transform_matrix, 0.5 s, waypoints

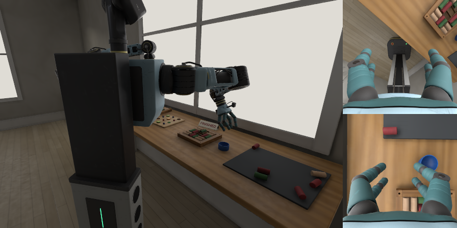R 460 -460 900, -31 -39 -87, -79 62 0, 55, tips 19 -36 131, 19 36 131, -19 36 131, -19 -36 131. L 370 -9 1122, 0 0 -100, 0 -100 0, 112, tips 19 66 131, 19 -66 131, -19 -66 131, -19 66 131. Base. Camera -580 -334 1283, 93 20 -29, 21 -98 0
right matrix: -0.537 -0.785 -0.308 0.460 -0.681 0.619 -0.392 -0.460 0.499 -0.001 -0.867 0.900; gripper: 0.055; thumb: 0.019 -0.036 0.131; index: 0.019 0.036 0.131; middle: -0.019 0.036 0.131; ring: -0.019 -0.036 0.131
left matrix: 1.000 0.000 -0.002 0.370 0.000 -1.000 0.001 -0.009 -0.002 -0.001 -1.000 1.122; gripper: 0.112; thumb: 0.019 0.066 0.131; index: 0.019 -0.066 0.131; middle: -0.019 -0.066 0.131; ring: -0.019 0.066 0.131
base: 0.000 0.000 0.000

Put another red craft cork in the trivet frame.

right matrix: -0.535 -0.785 -0.312 0.389 -0.679 0.619 -0.395 -0.604 0.503 0.001 -0.864 0.881; gripper: 0.056; index: 0.019 0.037 0.131
left matrix: 1.000 0.000 0.000 0.369 0.000 -1.000 0.001 -0.009 0.000 -0.001 -1.000 1.122
